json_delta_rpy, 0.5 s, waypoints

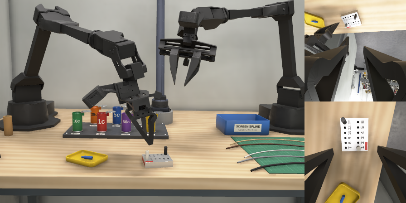R 432 -60 917, -2 26 -97, 98 18 3, 66. L 350 28 1042, 53 -24 -82, 27 96 -11, 24. Camera 1092 -71 1106, -99 4 -16, 3 100 2

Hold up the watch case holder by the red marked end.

{"right": {"position": {"x": 0.9, "y": 5.9, "z": -2.4}, "rotation": {"roll": 0.8, "pitch": 0.1, "yaw": -2.1}}, "left": {"position": {"x": 0.6, "y": 0.5, "z": -0.2}, "rotation": {"roll": 0.2, "pitch": 0.8, "yaw": 0.3}}}
